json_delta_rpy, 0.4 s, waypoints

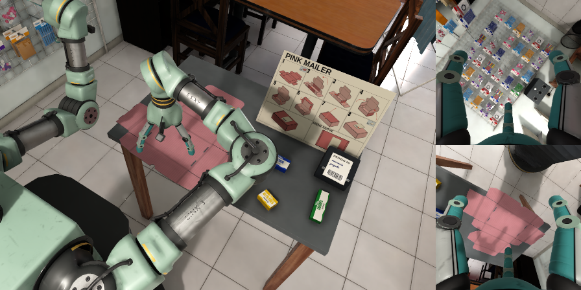R 449 -56 1059, 0 0 -100, 0 100 0, 142, tips 0 -82 147, 71 41 147, -71 41 147. L 578 467 1196, 34 83 -45, -43 -29 -86, 142, tips 0 82 147, 71 -41 147, -71 -41 147. Base. Camera 30 -412 1753, 55 26 -80, 51 -86 7

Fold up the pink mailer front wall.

{"right": {"position": {"x": 0.1, "y": 0.1, "z": -0.1}, "rotation": {"roll": 0.0, "pitch": 0.1, "yaw": 0.0}}, "left": {"position": {"x": 46.5, "y": -95.7, "z": 19.3}, "rotation": {"roll": 30.6, "pitch": 0.7, "yaw": -10.9}}, "base": {"forward": 0.0, "left": 0.1, "turn_left": 0.0}}
